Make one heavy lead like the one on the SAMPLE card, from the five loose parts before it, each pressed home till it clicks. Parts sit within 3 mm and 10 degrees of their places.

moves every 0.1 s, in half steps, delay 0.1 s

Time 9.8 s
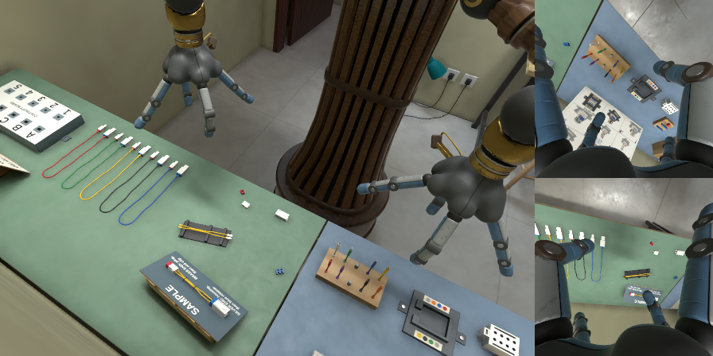C551 R466641406501599487549488414129t500421679i642500661m500569679r358500661e435594514 L587642328485598490554517583128t500579679i646500657m500431679r354500657e692602368

R502510473499460507500t500508500m500488500e503492477 L493500509496502502500t500492500m500512500
R500510474497460508500t500509500m500487500 L494500511496500500500t500491500m500512500
R501512476497460508500t500511500m500487500 L494502511t500489500m500513500
R501510476498460510500t500512500m500487497 L493500509498500501500t500488500m500513497
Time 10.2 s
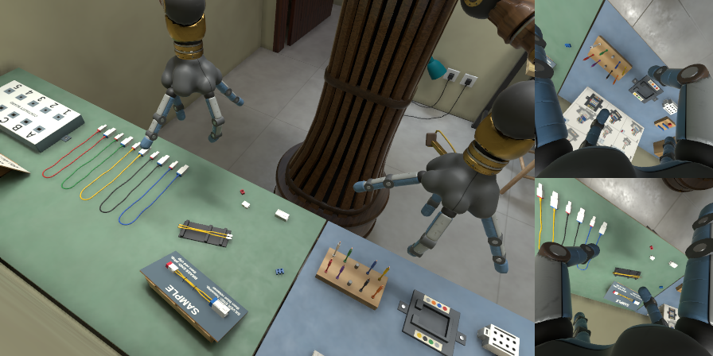C551 R466644400500599486574490433102t500432679i642500661m500554679r358500661e436593509 L586643329485598488554518582102t500568679i646500657m500446679r354500657e692602368

R500510474499460509500t500512500m500487491 L493500509496500502500t500488500m500513492
R502510473499460509500t500513500m500488488 L495500509t500487499m500511488
R502512473499460507500t500513498m500489487e506494473 L495500509496500500500t500487498m500512487
R501512476497462508500t500513493m500489492 L493500509t500487494m500511492
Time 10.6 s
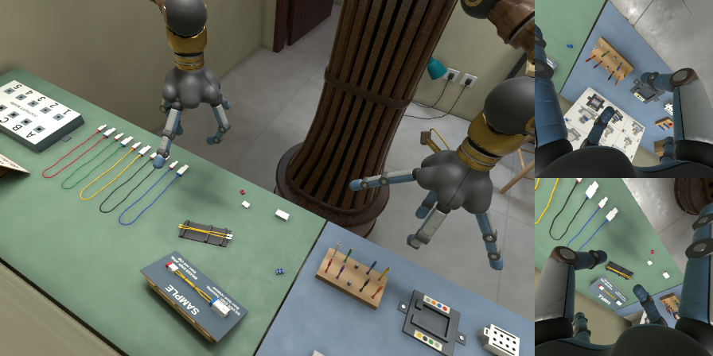C551 R466647393499599486593496463065t500451679i642500661m500536667r358500661e437593502 L584643331484598486554521581065t500549678i646500657m500464667r354500657e692603368

R501508476498460510500t500512488m500489496 L492500512496500502500t500489491m500511496
R500508474499460509500t500510488m500490499 L494500511t500490489m500507499
R500510474499460509500t500512491m500494500 L495500509497500499500t500489490m500506499
R502512473499460509500t500510496m500495500 L493500509496502500500t500490494
